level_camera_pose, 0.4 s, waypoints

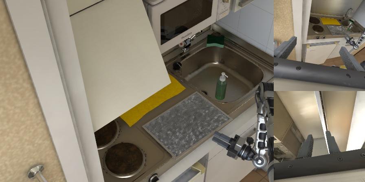R 279 1387 1055, -83 -10 55, -6 99 8, 32. L 27 1009 319, -25 34 91, 96 -3 28, 110. Camera 2306, -4 71 70, 100 5 0
R570847514417490555494599508032 L507752330475534591596497528110

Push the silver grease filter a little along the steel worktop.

R567844520421492561495600507032
